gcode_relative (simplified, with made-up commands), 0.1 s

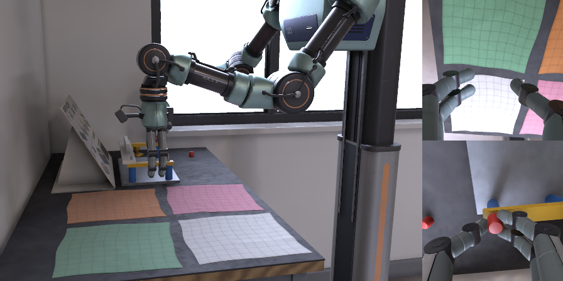R 477 -542 99, 4 -1 -100, 100 -1 4, 8, tips 0 -12 144, 12 13 146, -12 12 146. L 566 236 177, 1 0 -100, 5 -100 0, 45, tips 0 32 145, 12 -31 147, -12 -30 146. Base. Camera 656 1197 426, -22 -96 -19, -98 22 1

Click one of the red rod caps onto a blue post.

T1 G91 G1 X0.0 Y0.0 Z0.0 A0.0 B0.0 C0.0 S10.5
T1 M100 (thumb) 0.0 -1.4 0.2
T1 M100 (index) 0.0 1.2 0.1
T1 M100 (middle) 0.0 1.2 0.1
